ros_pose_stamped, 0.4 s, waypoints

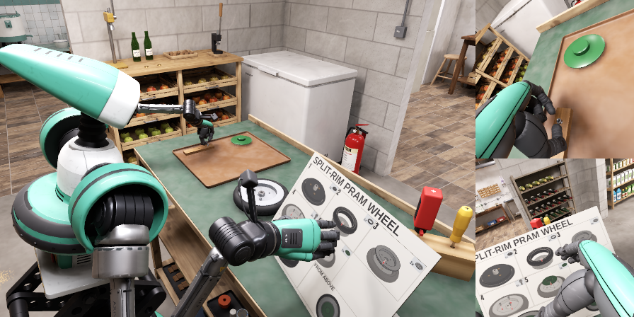R 376 -433 1058, 64 52 -56, 68 -73 9, 96, tips 15 -12 123, 21 106 124, 4 106 125, -13 107 122, -28 104 102. L 611 389 848, 1 0 -100, -84 -54 -1, 8, tips 18 -30 107, 18 -63 108, 7 -44 74, -10 -40 66, -21 -39 60. Base. Camera -52 -812 1523, 50 72 -48, 82 -57 0
right_pose: {position: {x: 0.3757, y: -0.4333, z: 1.0584}, orientation: {x: -0.814, y: -0.342, z: -0.451, w: 0.132}}
right_gripper: {position: 0.0960}
right_thumb: {thumb_x: 0.0149, thumb_y: -0.0120, thumb_z: 0.1231}
right_index: {index_x: 0.0211, index_y: 0.1056, index_z: 0.1242}
right_middle: {middle_x: 0.0039, middle_y: 0.1063, middle_z: 0.1253}
right_ring: {ring_x: -0.0126, ring_y: 0.1067, ring_z: 0.1216}
right_little: {little_x: -0.0281, little_y: 0.1044, little_z: 0.1022}
left_pose: {position: {x: 0.6112, y: 0.3889, z: 0.8484}, orientation: {x: -0.878, y: 0.479, z: -0.007, w: 0.001}}
left_gripper: {position: 0.0080}
left_thumb: {thumb_x: 0.0177, thumb_y: -0.0303, thumb_z: 0.1065}
left_index: {index_x: 0.0179, index_y: -0.0631, index_z: 0.1082}
left_middle: {middle_x: 0.0066, middle_y: -0.0436, middle_z: 0.0741}
left_ring: {ring_x: -0.0102, ring_y: -0.0400, ring_z: 0.0661}
left_little: {little_x: -0.0215, little_y: -0.0387, little_z: 0.0597}
base: {forward: 0.0000, left: 0.0000, turn_left: 0.000}

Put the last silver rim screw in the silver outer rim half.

right_pose: {position: {x: 0.3758, y: -0.4334, z: 1.0583}, orientation: {x: -0.814, y: -0.342, z: -0.451, w: 0.132}}
left_pose: {position: {x: 0.6135, y: 0.3912, z: 0.8368}, orientation: {x: -0.877, y: 0.480, z: -0.007, w: 0.001}}
left_gripper: {position: 0.0082}
left_thumb: {thumb_x: 0.0178, thumb_y: -0.0301, thumb_z: 0.1066}
left_index: {index_x: 0.0179, index_y: -0.0631, index_z: 0.1081}
left_middle: {middle_x: 0.0066, middle_y: -0.0436, middle_z: 0.0742}
left_ring: {ring_x: -0.0102, ring_y: -0.0400, ring_z: 0.0663}
left_little: {little_x: -0.0212, little_y: -0.0388, little_z: 0.0597}
base: {forward: 0.0001, left: -0.0001, turn_left: 0.000}
